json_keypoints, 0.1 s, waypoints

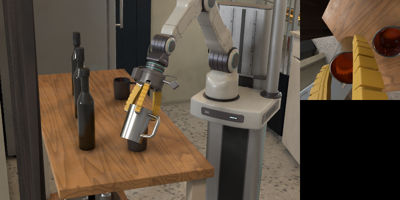R 635 -53 157, 54 -5 -84, -80 -35 -49, 76. Camera 1919 725 762, -81 -47 -35, -50 86 1
{"arm": {"points": [571.0, -46.7, 258.3, 673.6, -36.0, 180.6, 597.3, -69.5, 133.9]}}

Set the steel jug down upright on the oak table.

{"arm": {"points": [585.4, -27.1, 262.4, 664.1, -6.7, 164.0, 595.2, -52.4, 137.7]}}
